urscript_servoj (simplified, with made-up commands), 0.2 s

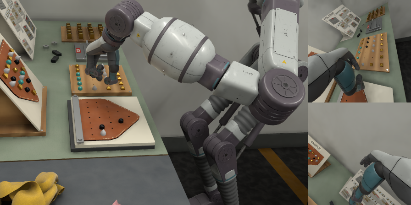R joints 109 36 -40 104 54 -111 43, 773 -186 1200, 0 0 -100, 100 0 0, 119, tips 21 -14 152, 30 130 154, 6 130 155. L joints 67 48 -34 116 75 -80 -21, 639 180 839, -2 5 -100, -39 92 5, 7, tips 24 -38 133, 26 -78 135, 9 -54 92. Torso joints 375. Camera 1036 1355 1357, -40 -81 -42, -91 41 8
right: servoj([1.8994, 0.6288, -0.6898, 1.8160, 0.9429, -1.9354, 0.7557])
right: rq_move(0)
right: set_thumb([0.021, -0.014, 0.152])
right: set_index([0.030, 0.130, 0.154])
right: set_middle([0.006, 0.130, 0.155])
left: servoj([1.1637, 0.8426, -0.5884, 2.0214, 1.3095, -1.3894, -0.3684])
left: rq_move(240)
left: set_thumb([0.024, -0.038, 0.133])
left: set_index([0.026, -0.078, 0.135])
left: set_middle([0.009, -0.054, 0.092])
set_torso([0.375])

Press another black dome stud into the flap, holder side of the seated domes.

right: servoj([1.8986, 0.6292, -0.6891, 1.8166, 0.9432, -1.9344, 0.7560])
left: servoj([1.1983, 0.7554, -0.6457, 2.0453, 1.2297, -1.4086, -0.2780])
left: set_index([0.026, -0.077, 0.135])
